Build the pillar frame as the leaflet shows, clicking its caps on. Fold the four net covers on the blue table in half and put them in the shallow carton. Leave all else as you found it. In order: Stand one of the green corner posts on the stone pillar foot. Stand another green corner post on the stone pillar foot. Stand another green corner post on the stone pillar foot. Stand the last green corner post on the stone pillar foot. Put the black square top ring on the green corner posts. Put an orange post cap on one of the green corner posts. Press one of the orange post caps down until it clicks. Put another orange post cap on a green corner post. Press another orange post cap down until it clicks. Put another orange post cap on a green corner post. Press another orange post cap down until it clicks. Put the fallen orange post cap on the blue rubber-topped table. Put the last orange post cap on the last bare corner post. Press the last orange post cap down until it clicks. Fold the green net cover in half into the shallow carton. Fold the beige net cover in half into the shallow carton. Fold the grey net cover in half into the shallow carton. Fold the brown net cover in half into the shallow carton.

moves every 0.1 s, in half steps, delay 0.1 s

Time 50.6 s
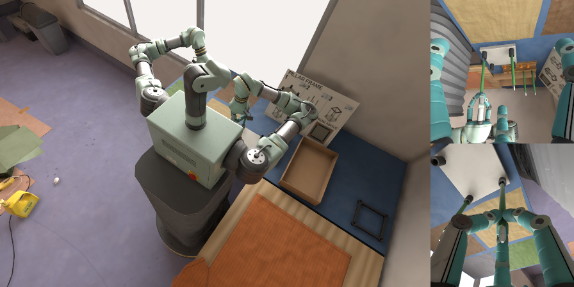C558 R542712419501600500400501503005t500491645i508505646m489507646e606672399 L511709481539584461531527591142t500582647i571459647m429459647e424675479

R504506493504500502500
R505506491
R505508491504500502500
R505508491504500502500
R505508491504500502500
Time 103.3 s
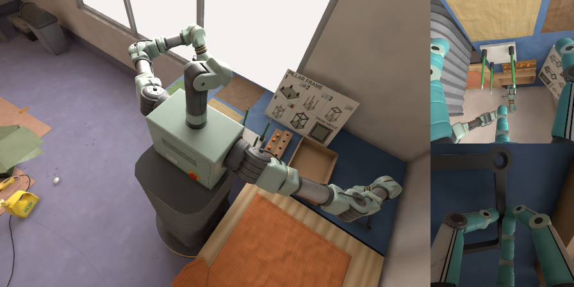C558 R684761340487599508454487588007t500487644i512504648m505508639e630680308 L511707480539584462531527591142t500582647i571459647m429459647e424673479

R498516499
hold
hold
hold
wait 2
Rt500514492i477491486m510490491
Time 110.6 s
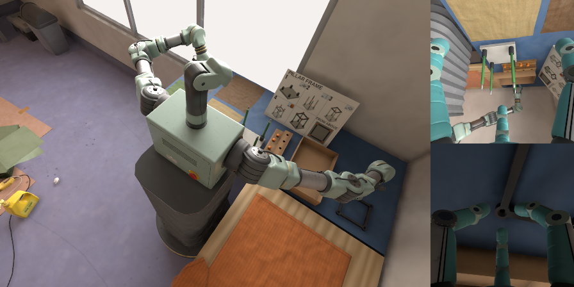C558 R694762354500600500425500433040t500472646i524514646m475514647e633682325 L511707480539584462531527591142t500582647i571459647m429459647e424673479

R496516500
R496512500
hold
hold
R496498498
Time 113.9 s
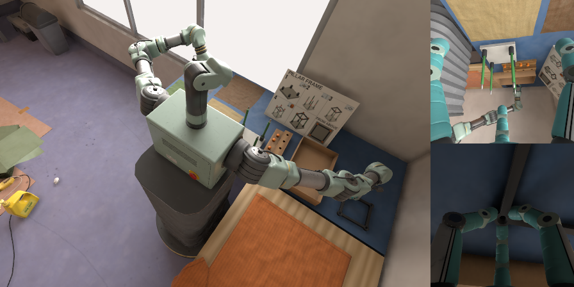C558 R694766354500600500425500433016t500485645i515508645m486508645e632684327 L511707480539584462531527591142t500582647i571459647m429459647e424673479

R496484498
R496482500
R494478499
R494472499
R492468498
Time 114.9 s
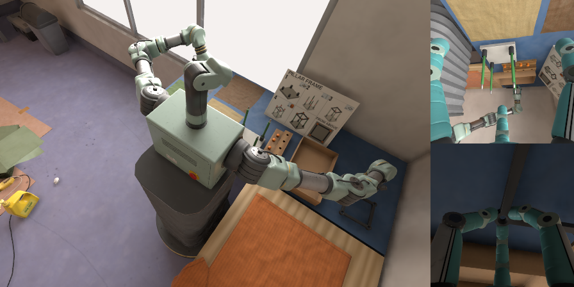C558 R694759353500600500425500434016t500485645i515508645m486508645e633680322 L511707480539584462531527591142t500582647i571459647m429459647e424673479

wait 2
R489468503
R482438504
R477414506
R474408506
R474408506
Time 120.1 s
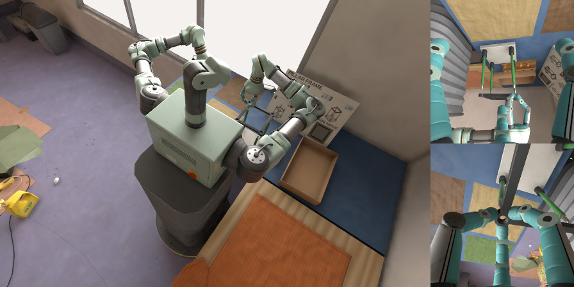C558 R560708446500600500425500434016t500485645i515508645m486508645e609663397 L511707481539584461531527591142t500582647i571459647m429459647e424672479

hold
hold
hold
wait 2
R506498494
hold
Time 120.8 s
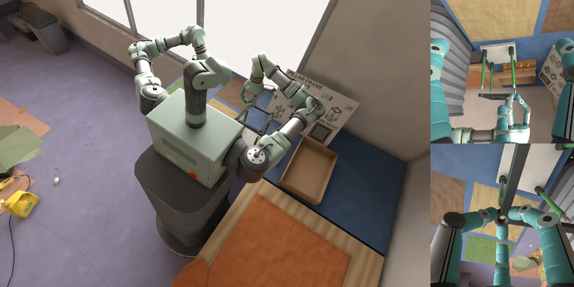C558 R560707446500600500425500434016t500485645i515508645m486508645e608663397 L511707481539584461531527591142t500582647i571459647m429459647e423672479

hold
hold
hold
R502502496497502501500
R502506496496504503500
R504510497496504503500
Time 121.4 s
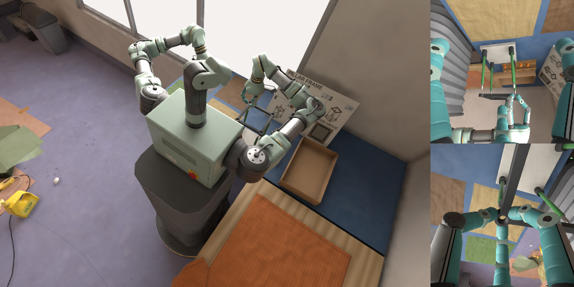C558 R561708446500600500425500434016t500485645i515508645m486508645e609663397 L511707481539584461531527591142t500582647i571459647m429459647e423672479

R504510497496506503500
R503510499495506502500
R503510499495506502500
R501510498
R502510496
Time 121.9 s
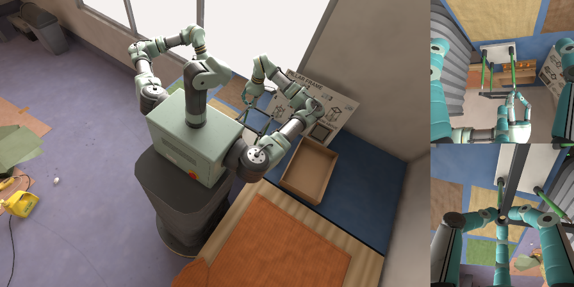C558 R561710446499600496422497437016t500485645i515508645m486508645e609665397 L511707481539584461531527591142t500582647i571459647m429459647e423672479

R500510496
R500508496
R500506496
hold
hold
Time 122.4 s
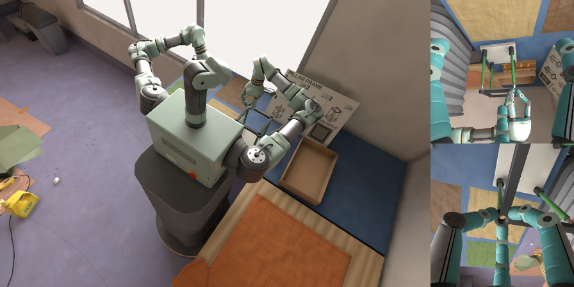C558 R561713446498600496422496438016t500485645i515508645m486508645e609667397 L511707481539584461531527591142t500582647i571459647m429459647e423672479

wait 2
R499498497
R498500499
R498502499
R498504499
R501504498
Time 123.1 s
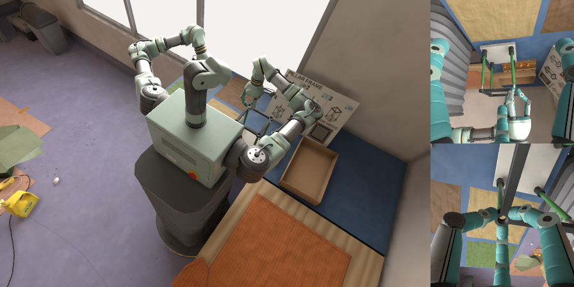C558 R561713446498600496422496438016t500485645i515508645m486508645e608667397 L511707481539584461531527591142t500582647i571459647m429459647e423672479

R501504498
R502506496
R500506496
R500508496
R499508497
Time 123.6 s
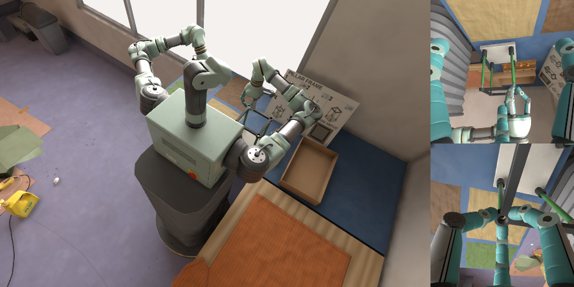C558 R561715446498600496422496438016t500485645i514508645m486508645e608668397 L511707481539584461531527591142t500582647i571459647m429459647e423672479

R499508497
R499508497
R500506496
R500506496
R502506496
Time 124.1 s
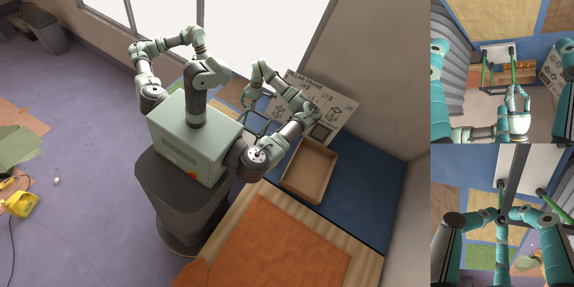C558 R561717446498600496422496438016t500485645i514508645m486508645e608670397 L511707481539584461531527591142t500582647i571459647m429459647e424672479

R501508498
R501506498
R499504497
hold
hold
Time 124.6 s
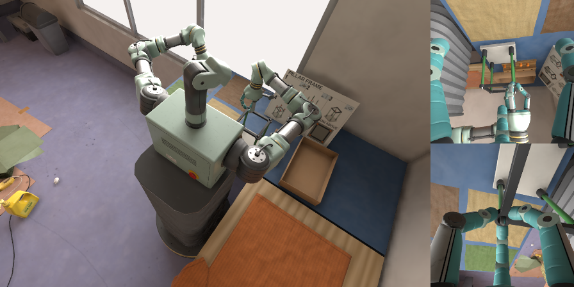C558 R561719446498600496422496438016t500485645i514508645m486508645e608671396 L511707481539584461531527591142t500582647i571459647m429459647e424672479

hold
R502500496
R502502496
hold
R499502497
R499502497
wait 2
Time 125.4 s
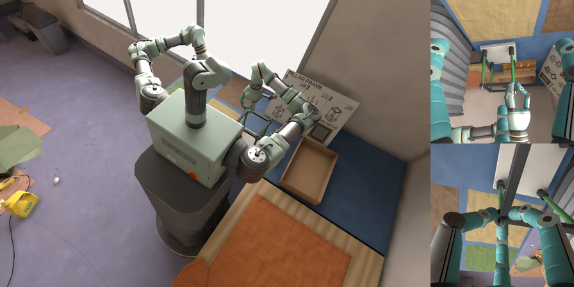C558 R561719446498600496422496438016t500485645i514508645m486508645e608671396 L511707481539584462531527591142t500582647i571459647m429459647e423672479

Rt500512494i481491489m518490489
R502498496t500499500i499500500m501500500
Rt500499500i501501500m499501500
Rt500498500i502501500m498501500
Rt500497500i502501500m498501500
hold
R499498497t500499500
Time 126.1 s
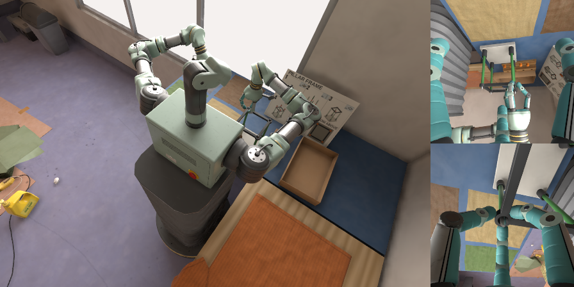C558 R561719446498600496422496438023t500481645i517510646m483510646e608671396 L511707481539584461531527591142t500582647i571459647m429459647e424673479

hold
R499488497t500498502i501501501m499500501
R499470497
R499450497t500498501
R500440496
R512448482500502500500
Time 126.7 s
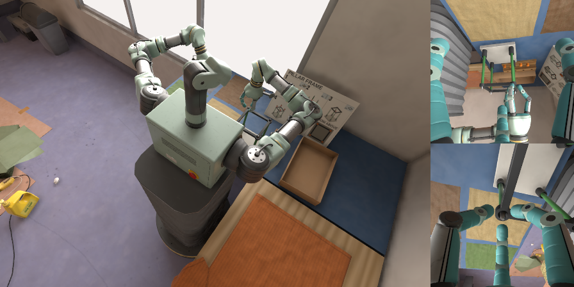C558 R561715446498600496422496438027t500478647i519511647m481511647e608669397 L511707481539584461531527591142t500582647i571459647m429459647e423672479

R535466455502504501500
R557484431503508499500e556508437
R569494417503510499500e564514423
R572498411503510499500
R572498411501510498500
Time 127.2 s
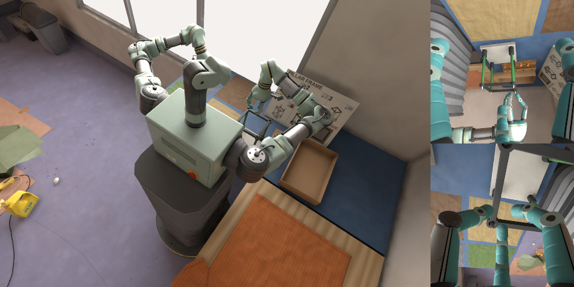C558 R570710436498600497419497441027t500478647i519511647m481511647e616666389 L511707481539584461531527591142t500582647i571459647m429459647e424672479

R572498411501510498500
R571498413501510498500
R571498413501510498500
R572498411501510498500
R572498411501510498500
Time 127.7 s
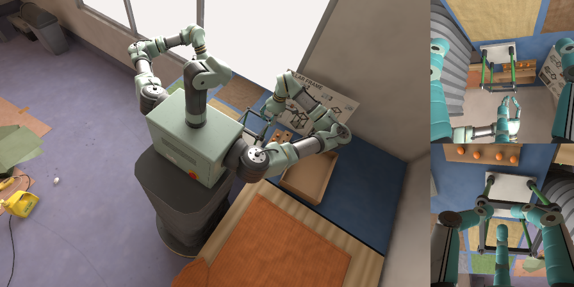C558 R584710419499600499415499447027t500478647i519511647m481511647e628667369 L511707481539584461531527591142t500582647i571459647m429459647e423672478

R572498411503510499500
R562514422
R550540440
R531570462
R517590482
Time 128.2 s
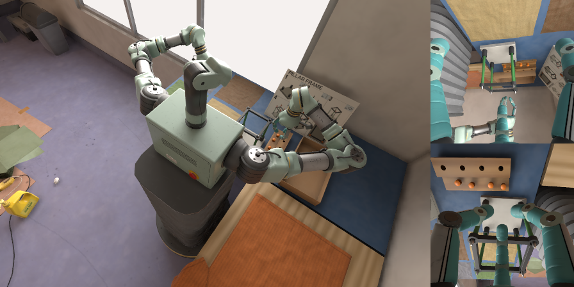C558 R597713403500600500413500451027t500478647i519511647m481511647e634668346 L511707480539584462531527591142t500582647i571459647m429459647e423672479

R505600491
R499602497
R499602497
R499602497
R499604497
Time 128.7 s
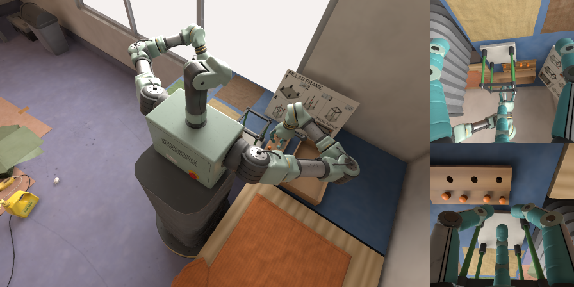C558 R599734402500600500413499451027t500478647i519511647m481511647e633679341 L511707481539584461531527591142t500582647i571459647m429459647e424672479

R499604497
R495588502
R486562504
R479536509
R476520512
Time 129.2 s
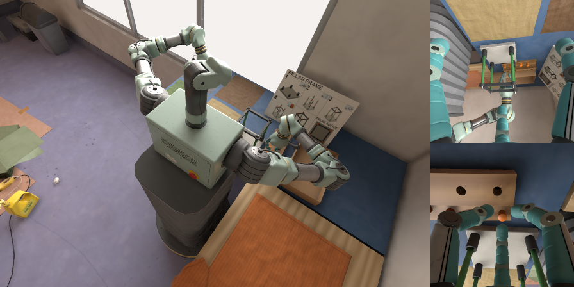C558 R598752403500600500413499451027t500478647i519511647m481511647e630690340 L511707480539584462531527591142t500582647i571459647m429459647e424672479

R473516513
R475516514
R479514509
hold
hold
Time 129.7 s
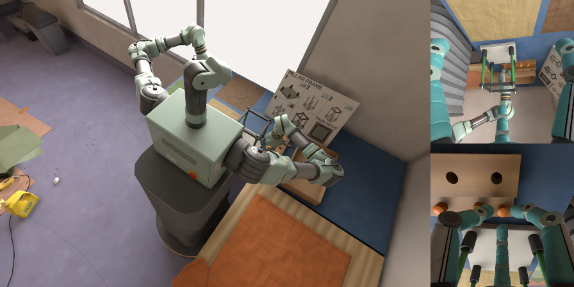C558 R593756405500600500413500451027t500478647i519511647m481511647e628694344 L511707481539584461531527591142t500582647i571459647m429459647e424672479

R498498499
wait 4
R498498499
hold
R498498499
hold
hold
R500506500500502500500
R500514500
R498520499
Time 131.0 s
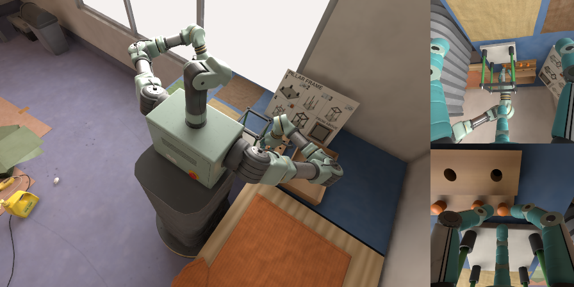C558 R593756406500600500413500451027t500478647i519511647m481511647e628694345 L511707481539584461531527591142t500582647i571459647m429459647e424672479

R498522499
R498522499501500498500
R498520499
R499514497
hold
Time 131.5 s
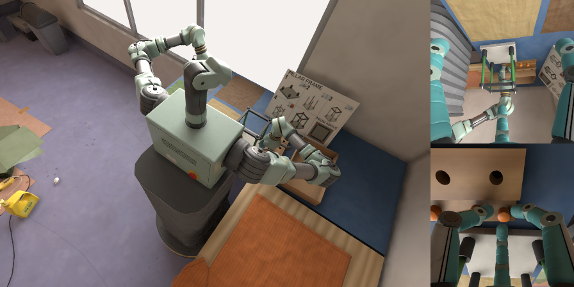C558 R592761406500600500412500452027t500478647i519511647m481511647e627697345 L511707481539584461531527591142t500582647i571459647m429459647e424672479

hold
hold
hold
Rt500508500i493495500m505497500
Rt500511500i491494500
Rt500505500i495497500m505497500
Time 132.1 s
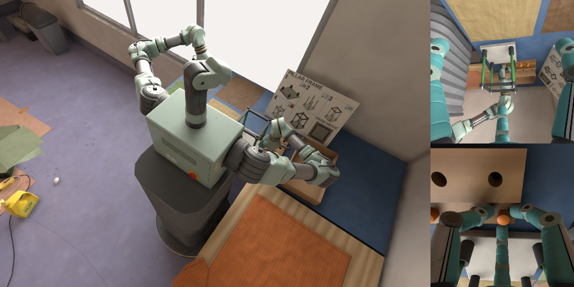C558 R592762406500600500412500452021t500482647i516509647m483510647e627697345 L511707481539584461531527591142t500582647i571459647m429459647e424672479

Rt500505500i495497500m505497500
Rt500506497i491495495m509495495
Rt500518490i477487485m523487485
Rt500527482i467481471m533481472
Rt500525484i469482474m531482475
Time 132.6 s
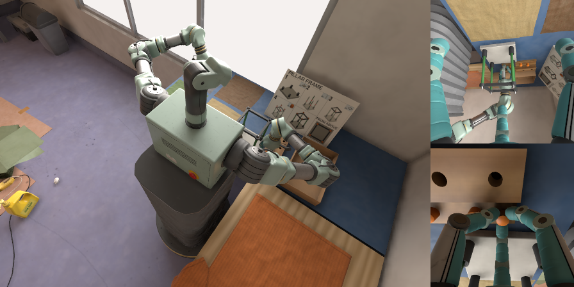C558 R592762406500600500412500452011t500488646i512507647m487508647e627697345 L511707481539584461531527591142t500582647i571459647m429459647e424672479

Rt500518489i475486481m525486482
Rt500519489i474486481m526486481
Rt500519488m527485480
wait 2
R498486499
R498472499
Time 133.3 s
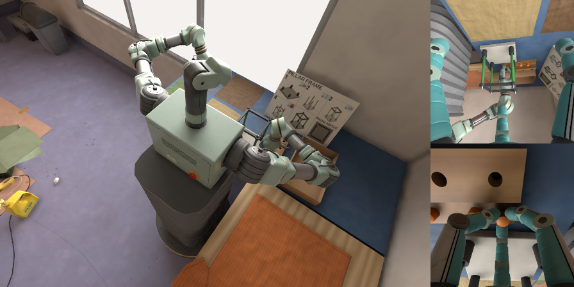C558 R592762406500600500412500452010t500488645i511506646m487507646e627697345 L511707481539584461531527591142t500582647i571459647m429459647e424672479

R498460499
R502458496
R512460490
R522464484
R532466478
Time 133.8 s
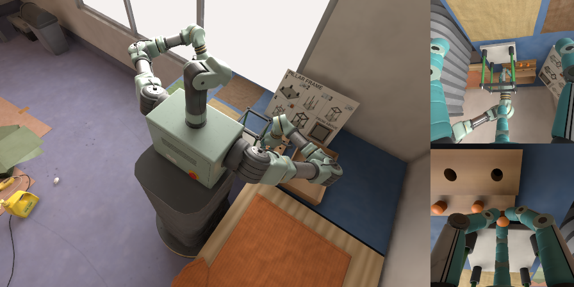C558 R593756406500600500412500452010t500488645i511506646m487507646e628694345 L511707481539584461531527591142t500582647i571459647m429459647e424672479

R533462477
R523440483
R512414490
R504392497
R499382497
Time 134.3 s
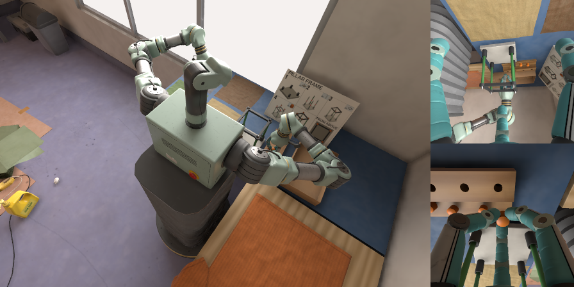C558 R598746403500600500412500452010t500488645i511506646m487507646e631687340 L511707480539584462531527591142t500582647i571459647m429459647e424672479

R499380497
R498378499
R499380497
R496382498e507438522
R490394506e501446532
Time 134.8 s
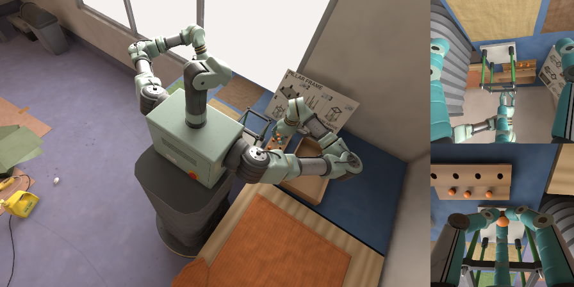C558 R598722403501600500412501452010t500488645i511506646m487507646e634673343 L511707480539584461531527591142t500582647i571459647m429459647e424672479

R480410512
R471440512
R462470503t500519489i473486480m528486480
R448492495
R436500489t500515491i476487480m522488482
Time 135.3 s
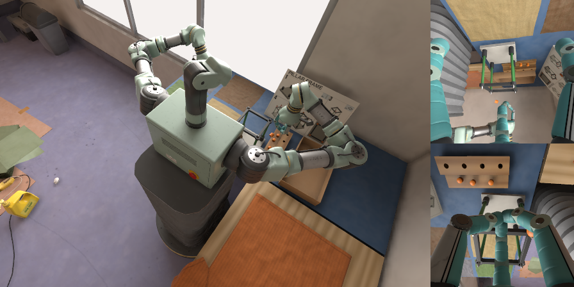C558 R594706404501600500412500452000t500495642i506503643m494503643e634665349 L511707481539584461531527591142t500582647i571459647m429459647e424672479

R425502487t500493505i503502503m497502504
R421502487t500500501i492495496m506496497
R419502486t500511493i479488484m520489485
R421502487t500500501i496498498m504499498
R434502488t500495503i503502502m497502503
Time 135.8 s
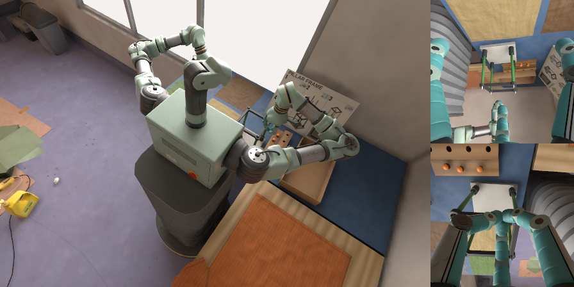C558 R580706403501600500412501452000t500494643i506503644m493503644e631667360 L511707480539584461531527591142t500582647i571459647m429459647e424672479

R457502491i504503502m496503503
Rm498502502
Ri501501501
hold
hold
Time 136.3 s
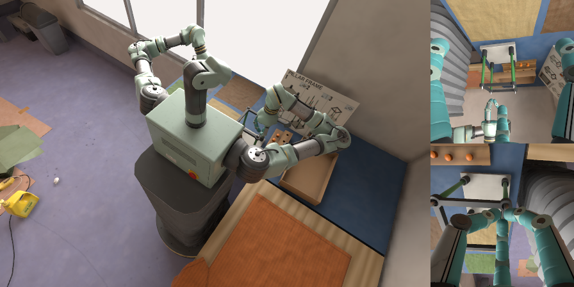C558 R571707402501600500412501452006t500489646i510506646m490506647e628669367 L511707481539584461531527591142t500582647i571459647m429459647e424672479

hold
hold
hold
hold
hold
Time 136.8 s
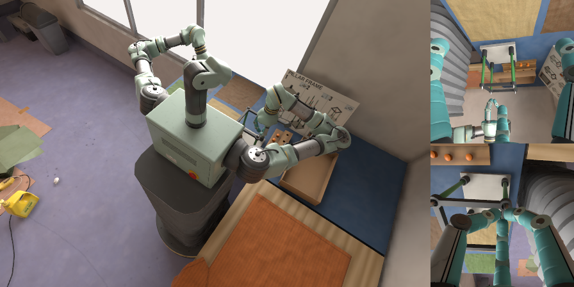C558 R571707401500600500412500452006t500489646i509506647m490506647e628669367 L511707481539584461531527591142t500582647i571459647m429459647e423672479

hold
R515500501t500492500i507504500m493504500
R535500507t500489500i510505500m491505500
R562502515
R583504519i505503500
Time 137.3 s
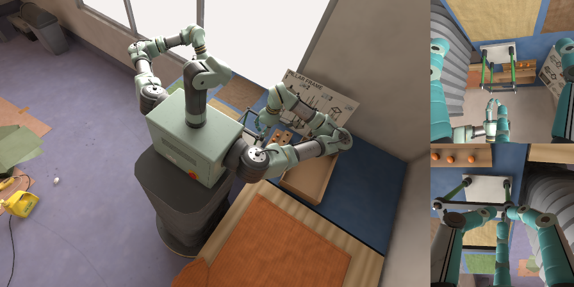C558 R574707402500600500412500452021t500481646i516509647m484509647e629669365 L511707481539584461531527591142t500582647i571459647m429459647e423672479

R595504521
R600504524
R600504524
R598504525
R584504520
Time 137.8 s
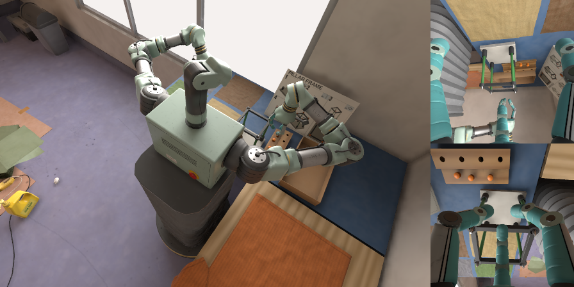C558 R594709407500600500412500452027t500478646i519511647m481511647e633666353 L511707480539584462531527591142t500582647i571459647m429459647e423672479

R566502517
R541502508
hold
hold
hold
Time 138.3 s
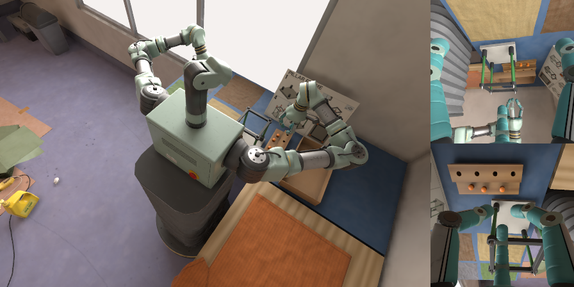C558 R605710410500600500412500452027t500478646i519511647m481511647e634665348 L511707480539584461531527591142t500582647i571459647m429459647e423672479

hold
hold
hold
R496498498
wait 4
R499514497
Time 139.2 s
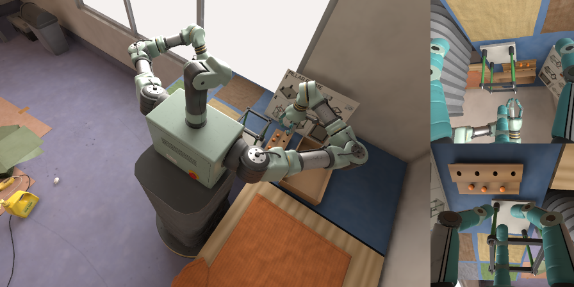C558 R604710410500600500412500452027t500478646i519511647m481511647e634665348 L511707481539584461531527591142t500582647i571459647m429459647e423672479

R499532497500498500500
R499560497
R499580497500496500500
R499594497500496500500
R499600497502496501500
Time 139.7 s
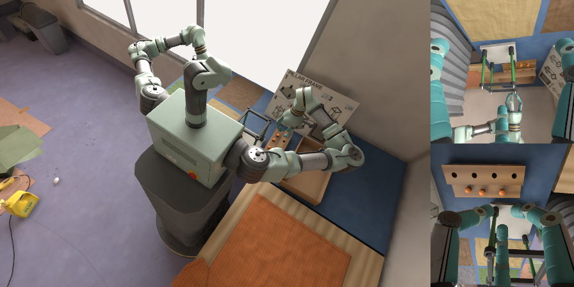C558 R604720410500600500413500451027t500478646i519511647m481511647e634670348 L511707481539584462531527591142t500582647i571459647m429459647e423672479

R499600497502496501500
R499600497502496501500
R499600497500496500500
R499596497500496500500
R499584497500496500500
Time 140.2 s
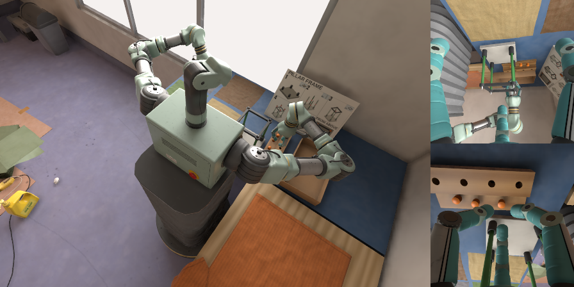C558 R604741410500600500414500448027t500478646i519511647m481511647e632681345 L511707480539584462531527591142t500582647i571459647m429459647e423672479

R498566499
R491544504
R483528507
R476520510
R476518512
